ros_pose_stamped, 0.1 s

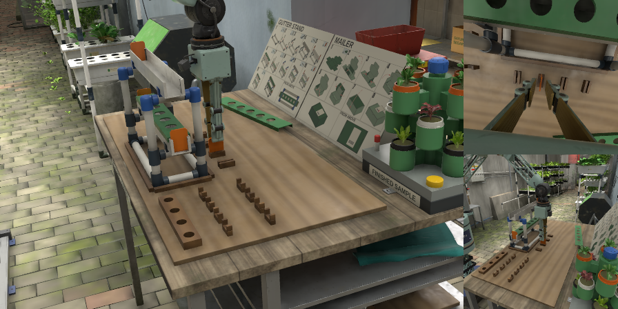R 895 85 88, -1 0 -100, 0 100 0, 28. Base. Camera 476 -1287 628, 29 87 -39, 93 -35 -7
pose: {position: {x: 0.8950, y: 0.0852, z: 0.0880}, orientation: {x: 0.000, y: -1.000, z: 0.001, w: 0.003}}
gripper: {position: 0.0280}
base: {forward: 0.0000, left: 0.0000, turn_left: 0.000}

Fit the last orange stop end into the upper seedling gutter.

pose: {position: {x: 0.8950, y: 0.0852, z: 0.0770}, orientation: {x: 0.000, y: -1.000, z: 0.001, w: 0.001}}
